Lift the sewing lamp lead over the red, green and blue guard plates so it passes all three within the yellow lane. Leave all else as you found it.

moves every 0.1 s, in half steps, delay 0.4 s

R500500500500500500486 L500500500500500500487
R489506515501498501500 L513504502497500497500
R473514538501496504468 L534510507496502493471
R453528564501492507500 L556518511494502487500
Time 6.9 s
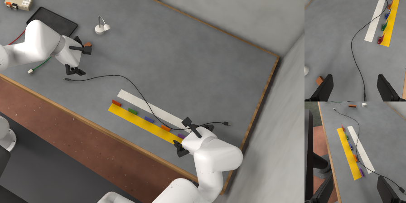C564 R560796361463576553575491566089e506721259 L459806440555583504489512401089e369717359

R445540580501492507473 L570524512492502485477
R441548587502490509500 L575528510491502484500
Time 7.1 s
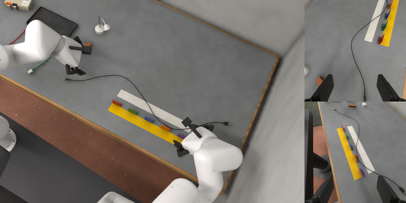C564 R560796361463576553575491566084e506721259 L459806440555583504489512401084e369717359

R441556587501490510474 L576534512491504481477
R441560584504490510500 L572538513491504481500
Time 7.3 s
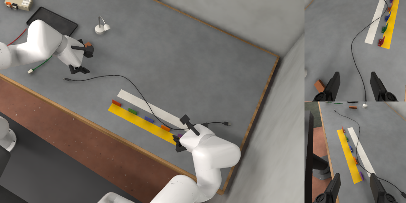C564 R557798365460575553574492567058e508720261 L463807441557582502489511401060e370716362

R444564581504492510500 L570542512491504481500
R447568575504492510500 L566544510492502483500
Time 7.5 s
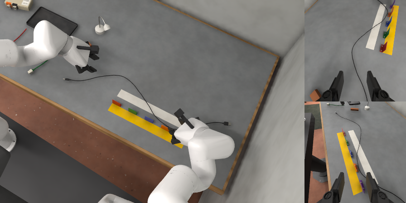C564 R552802373457574552572494569041e511719265 L470809442561579500489508401045e374716367

R453570570502492509500 L560548510492502483500
R462566554502494509500 L546548509492502485500
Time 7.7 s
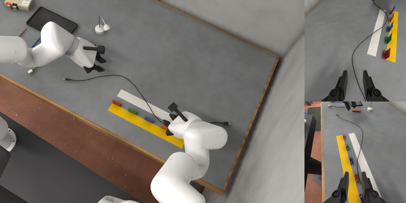C564 R546807381452572550570496572023e515717273 L477812443566575496488506401029e378717374

R473552538503494506500 L532542506494502487500
R486534521 L517528504
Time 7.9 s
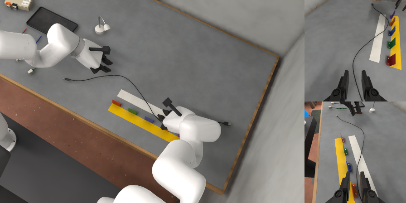C564 R541813389448570549567498574022e517716283 L483816444570571493487504401028e383718381

R495516510 L508514500499500496500
hold
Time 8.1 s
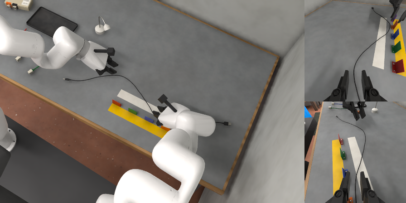C564 R536820395445568548565500576022e519717293 L489821445574567491486502401028e388720387

hold
R500500500
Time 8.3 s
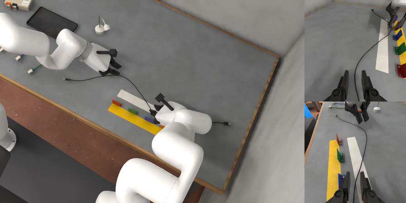C564 R534825398443567547564501577022e520718301 L492825445576564489485500401028e391723392

R500504500 L500504500
R499518501501500501500 L500518500
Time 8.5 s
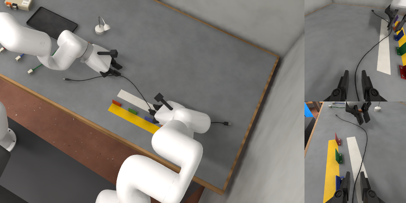C564 R533826399442567547563500577022e520719304 L492826446577563489485500401028e392724394

R499532501 L500532500
R500534500 L499536499
R501524501 L500526500
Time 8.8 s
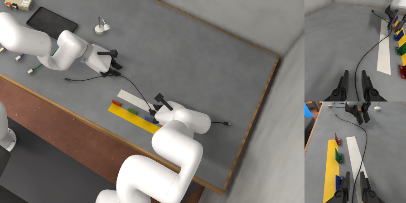C564 R534826399443567547564500577022e520719303 L492826446577563489485500401028e392724394

R501516499 L500514500
R500508500
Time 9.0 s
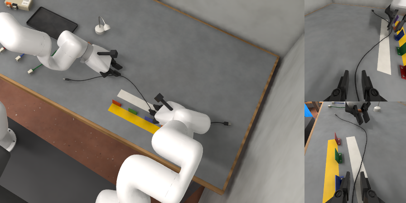C564 R533827399442567548564500577022e520719304 L492827446577563489485500401028e392724394

L500504500
R500504500500500500478 L500504500500500500472
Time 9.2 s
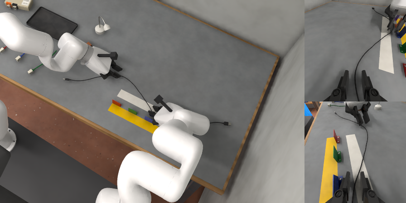C564 R533831399442566548563500577022e521720307 L492831445576563488485500401028e394725396

hold
hold
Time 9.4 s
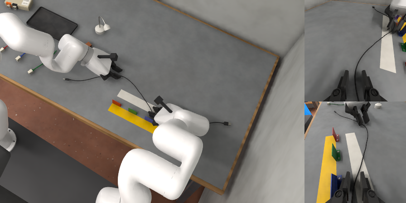C564 R533832399442566548564500577022e521721308 L492832446577563489485500401028e394726397

hold
hold
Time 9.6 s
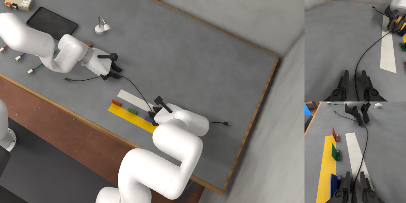C564 R533832399442566548564500577022e521721309 L492832446577563489485500401028e394726397

hold
hold
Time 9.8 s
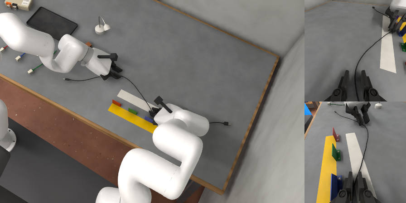C564 R533832399442566548564500577004e521721309 L492832445577563489485500401021e394726397

R500494500 L500496500
R500482500 L500484500
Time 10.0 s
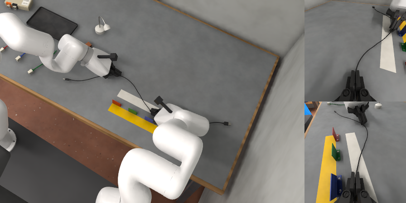C564 R533832399442566548564500577002e521721309 L492832446577563489485500401002e394726397

R499466499500494500500 L500466497500502500500
R500454497500486500500 L497452494500506500500
R500452494500474500500 L493452490501512501500
R500456492500466500500 L489458488501516501500
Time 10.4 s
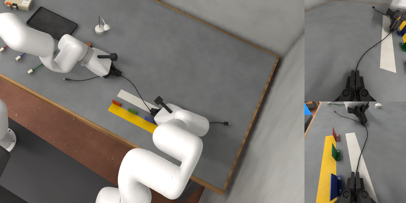C564 R533832399442566548564500577002e521721308 L492832446577563489485500401002e394726397

R499468493500470500500 L493468490500514500500
hold
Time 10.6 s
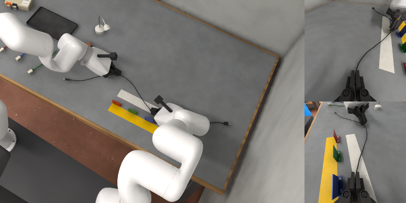C564 R533830399442566547563500578002e521720306 L492830445577563489485500401002e393725396

R500496497499494501500 L499496499
hold
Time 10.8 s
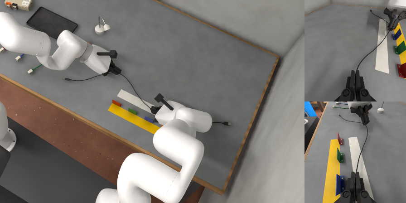C564 R533825399439566543558500582002e521719305 L492825444576563486482500402002e391723393

hold
hold
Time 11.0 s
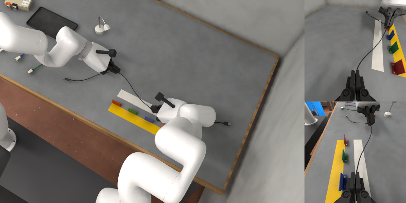C564 R533821398435566537548499588002e521720305 L491822443575564483477501403002e390722391

hold
hold
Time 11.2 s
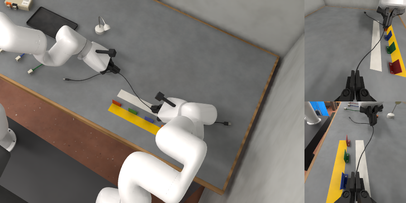C564 R533821397433566535546500589002e521720306 L491821443575564482476500403002e389722391

hold
hold
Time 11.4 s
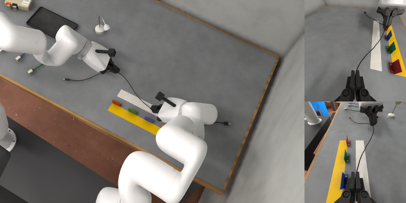C564 R533821398433566534546500589002e522720306 L491821443575563482476500403002e389722391

hold
R496500496500490500500 L482494484501506501500
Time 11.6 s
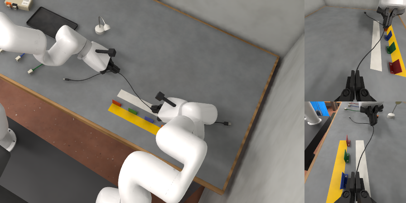C564 R533821398433566534546500589002e522720306 L491821443575563482476500403002e389722391

R491500490501480499500 L463488469500510503500
R485502484499468499500 L444484451500516503500
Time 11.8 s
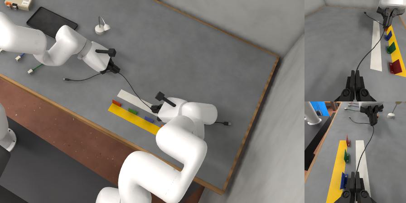C564 R533821398433566534546500589002e522720306 L491821443575563482476500403002e389722391

R484502482499462499500 L439488439500518503500
R482502481499458499500 L438492429501522504500
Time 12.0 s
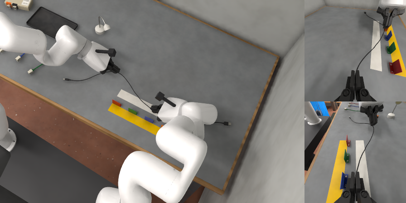C564 R533821398433566534546500589002e522720306 L491821443575563482476500403002e389722391

R481500479500458500500 L442494425501522504500
R485500481500460500500 L449498430501520504500
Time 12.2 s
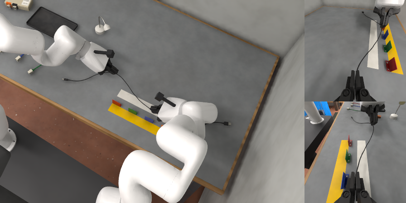C564 R532821397432566531541500591002e522720307 L488820441574564480473501404002e387721389

R488502481500466500500 L458504436500518503500
R493504474499472499500 L473514446
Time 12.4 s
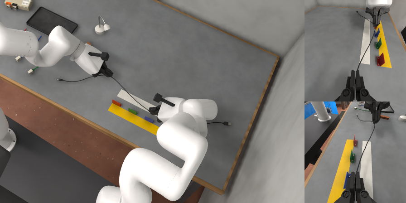C564 R531821395429567522530500595002e522721309 L482819435572565476468500405002e384719384

R494510467499480499500 L486524456
R502520466 L501534469
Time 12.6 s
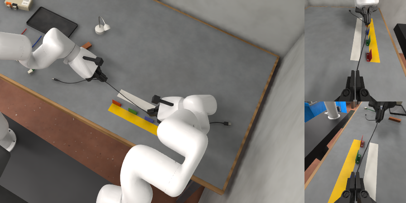C564 R529821393427567513516499599002e523722312 L476818428570566472462501408002e380717379

R506530468500496497500 L511540479
R512538475 L515548487
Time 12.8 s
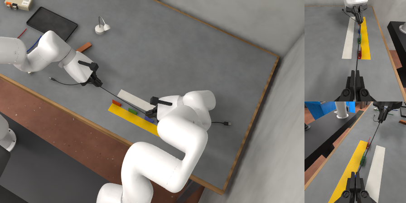C564 R528821391426567504504499600002e523723314 L472818422568567468457501410002e378717374

R512540481 L515548492
R510536488 L510538496
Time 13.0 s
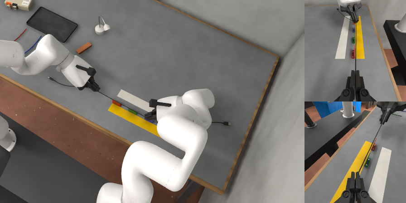C564 R527822388426567498497500600002e523723314 L470820418567567466455500411002e377716373

R506528492 L506530497
R503516497 L500516500
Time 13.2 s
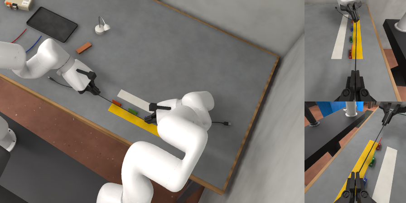C564 R528824385426568497496500600002e523723314 L471824415566567466454500411002e378717374

hold
hold
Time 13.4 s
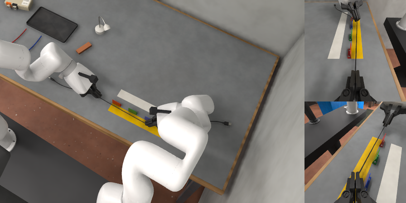C564 R529828383427568497495499600002e524724315 L473828415566567466454500411002e381717378

hold
hold
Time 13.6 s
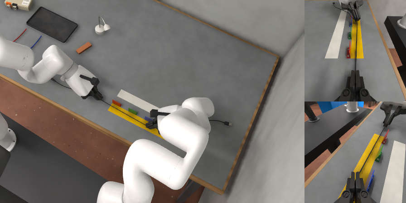C564 R529831383427568497495499600002e524724316 L474831414566567466454500411002e383718380

hold
hold
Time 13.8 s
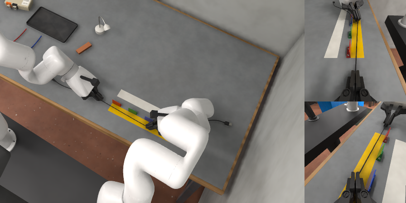C564 R529832382427568497495499600002e525724317 L474832414567567466454500411002e383718381

hold
hold
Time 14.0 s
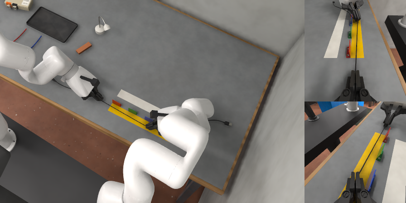C564 R529832382427568497495499600002e525724317 L474832414566567466454500411002e383718380

L501500501
R500498500500500500510 L503500500500500500514
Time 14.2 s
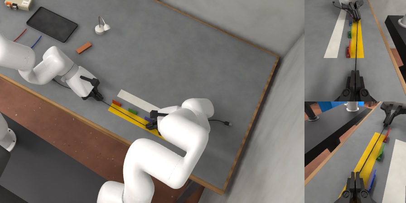C564 R529832382427568497495499600002e525724317 L474832414566567466454500411002e383718380

R500498500500500500508 L503500500
hold
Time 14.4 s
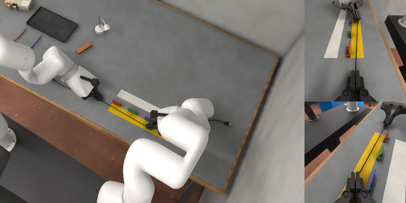C564 R529832382427568497495499600002e525724317 L474832414566567466454500411002e383718380

R499500501
R500498500 L500498500
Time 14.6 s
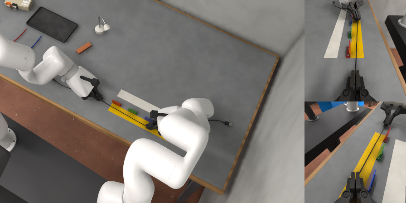C564 R529832382427568497495499600002e525724317 L474832414567567466454500411002e383718380

R506490500 L494490503
R513478502 L488478505
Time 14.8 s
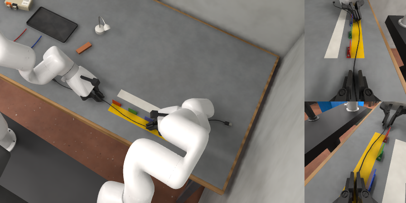C564 R529832382427568497496499600009e525724316 L474832414567567466455500411016e383718381

R521462502 L481462512
R527448503 L478446512501500501500
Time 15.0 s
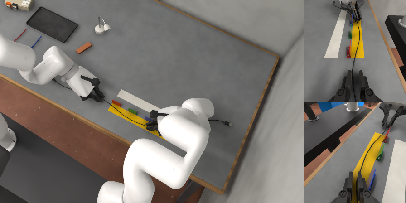C564 R529832382427568497496499600010e525724316 L474832414567567466454500411016e383718381

R533430500 L472430514
R534418502500500500540 L474418513500500503540
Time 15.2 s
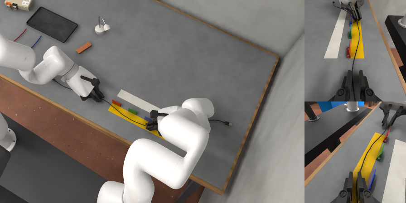C564 R530832382427568497495500600010e525724316 L474832414566567466454500411016e383718380

R531414501499500501540 L472416514499500501540
R525416501499500501540 L477416513499502501540
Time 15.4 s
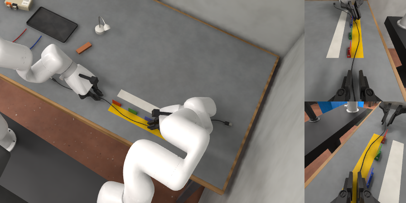C564 R531829383427568497495499600010e525724315 L472829415567567466454500411016e381717378

R521428500499500501540 L480428510500502500540
R517442501501498501540 L487442509500500500540
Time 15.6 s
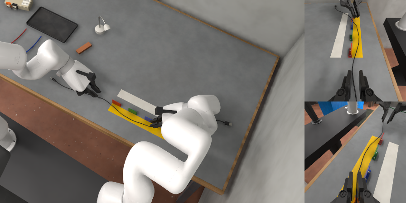C564 R534822383427568497496499600010e525723313 L470822416566567467455501411016e377716372

R508468500499498501532 L491466502
hold
